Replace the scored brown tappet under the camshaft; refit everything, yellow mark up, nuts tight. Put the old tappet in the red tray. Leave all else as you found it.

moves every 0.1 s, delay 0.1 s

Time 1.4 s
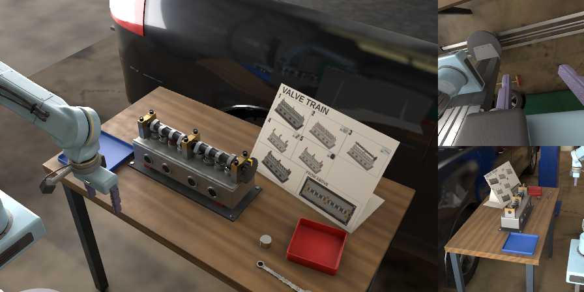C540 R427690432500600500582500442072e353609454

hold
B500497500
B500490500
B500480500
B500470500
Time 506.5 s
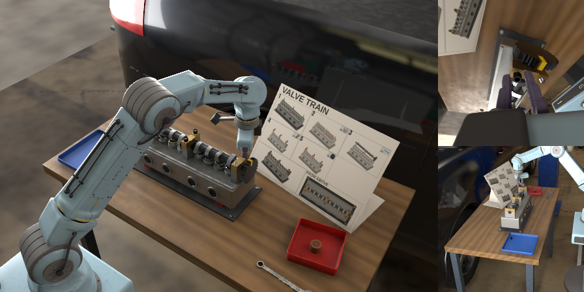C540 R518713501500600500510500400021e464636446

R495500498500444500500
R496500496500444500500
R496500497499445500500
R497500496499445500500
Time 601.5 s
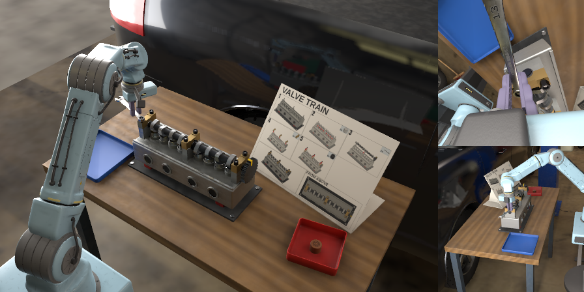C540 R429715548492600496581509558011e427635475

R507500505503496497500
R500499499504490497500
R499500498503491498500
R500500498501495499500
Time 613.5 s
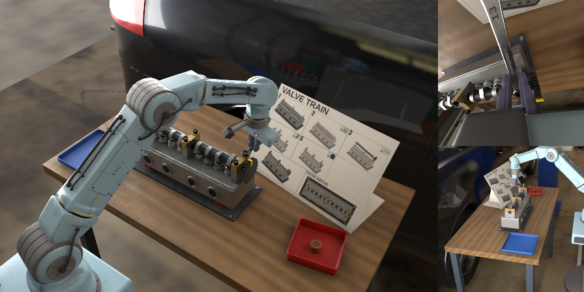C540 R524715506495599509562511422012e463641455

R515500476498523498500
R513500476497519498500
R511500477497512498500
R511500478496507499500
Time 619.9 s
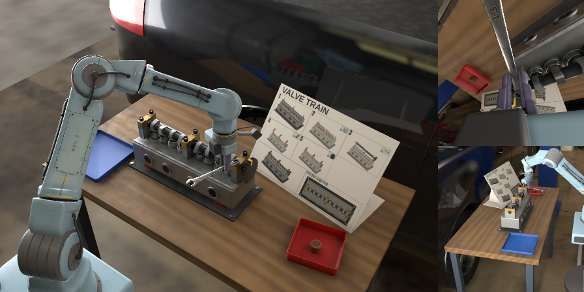C540 R504715483503599489452511587012e426637477

R492500523502528501500
R494500524503525500500
R496500526503523500500
R498500526504519500500
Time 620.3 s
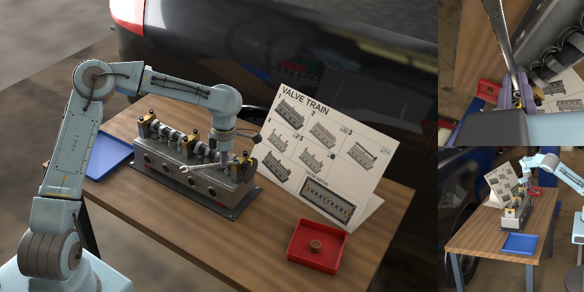C540 R502715486498599487492513599012e425645484

R500500525504515500500e499514511
R500500523504509500500e498512509
hold
hold
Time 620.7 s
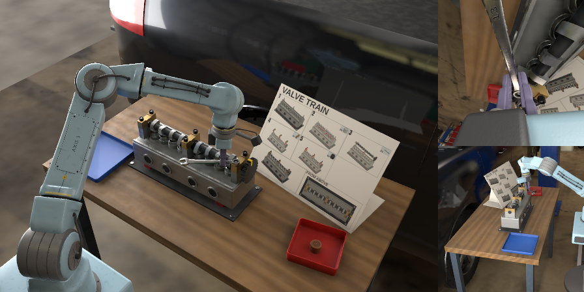C540 R502715487496599487505513599011e424649487

hold
hold
R500500509504494500500
R500500500504488500500
R500500498504490499500
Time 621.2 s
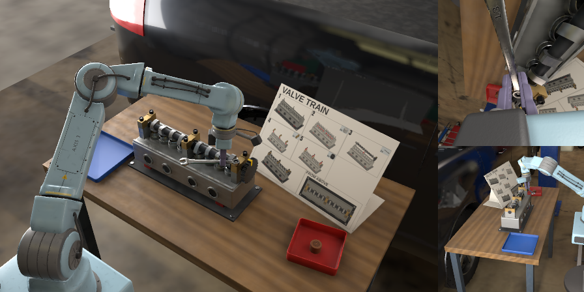C540 R502715487497599489498511599012e424647486

R500500499502495500500
hold
hold
R499495501
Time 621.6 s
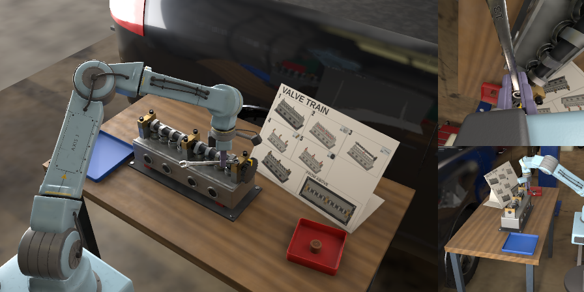C540 R502715487498599490494510599012e424646485

R500491500
R500489500
R500488499500498500500
R502485492500487500500
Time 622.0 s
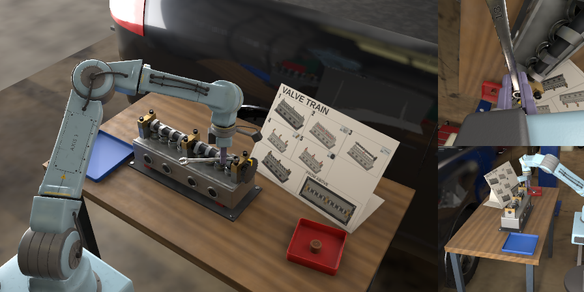C540 R502711487498600490494510599012e424644484

R506484482500474500500
R514500464500462500500
R521521450500454500500
R525532444500452501500
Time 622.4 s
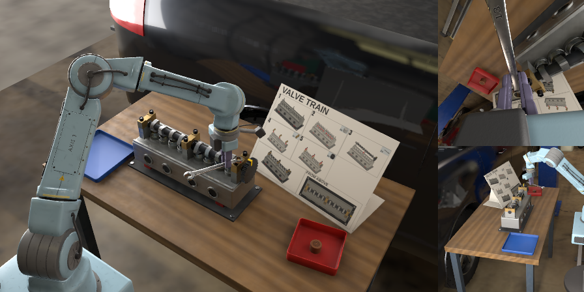C540 R508711472504600491443510582012e429634472

R526534446500452500500
R526534451500455500500
R526533454499457500500
R526531459499458500500
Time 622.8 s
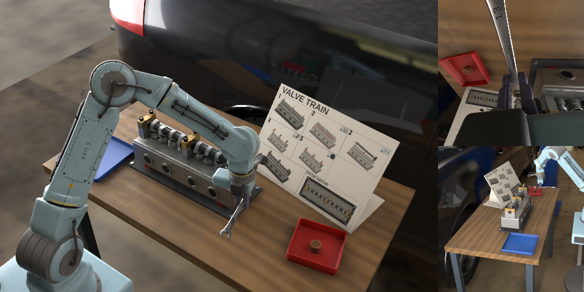C540 R518724453508600494407509535012e442631462

R526531461500458500500
R525532462500458500500
R524532466500459500500
R523533469500459500500
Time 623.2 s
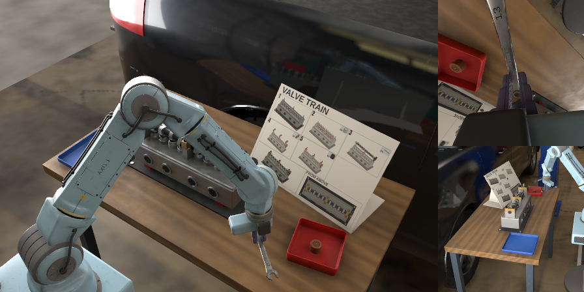C540 R528739436510600500404509472012e461633446

R519535478500460500500
R513537490500463500500
R507531499499476500500
R502522501499490499500
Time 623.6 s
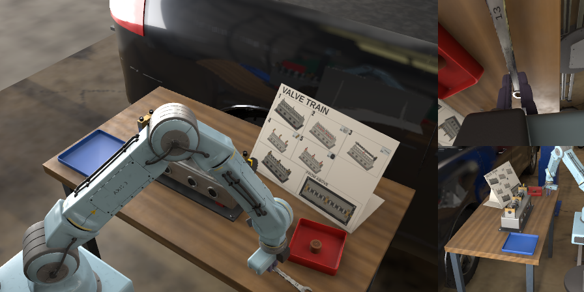C540 R536754428508600506434510426012e477641430

R499512501500498499500
hold
hold
R500500500
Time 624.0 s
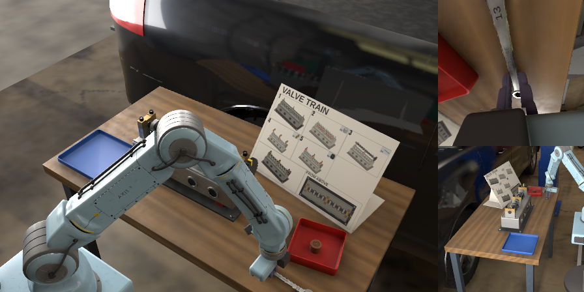C540 R536759428509599506437510423012e480644429

R500500500500500500521
hold
hold
hold
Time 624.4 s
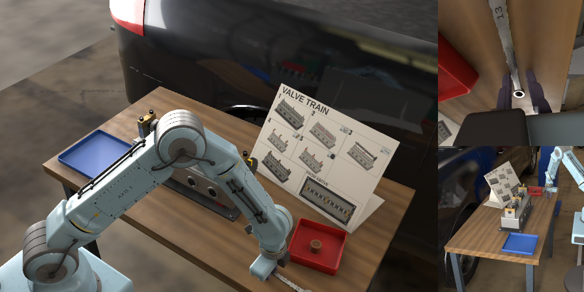C540 R536758428509599506437510423029e480644429

hold
R500495500
R501485500500500501500
R500469500499500502500
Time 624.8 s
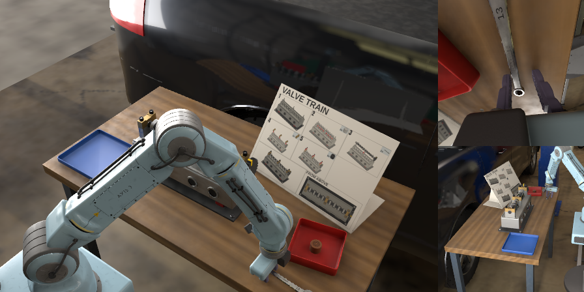C540 R536757428508599506437510423033e480643429

R499456500498499503500
R498450500497499504500
R499449499497499504500
R499458499497500504500
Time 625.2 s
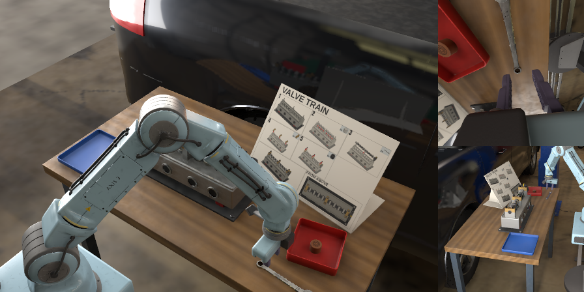C540 R536735428503600502438503422033e469634431

R499470499498500503500
R500483500
hold
hold
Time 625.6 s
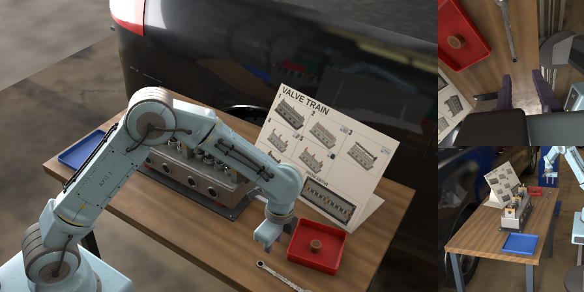C540 R535726428500600500438500422033e466631431

hold
hold
hold
hold
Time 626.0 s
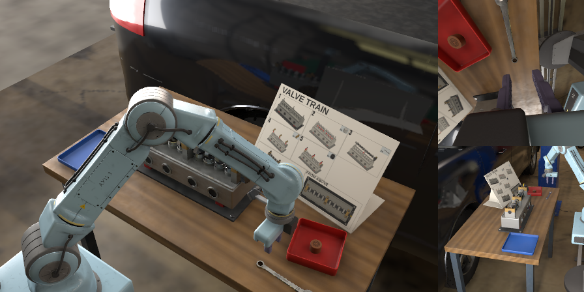C540 R535726428500600500438500422033e466631431

hold
hold
hold
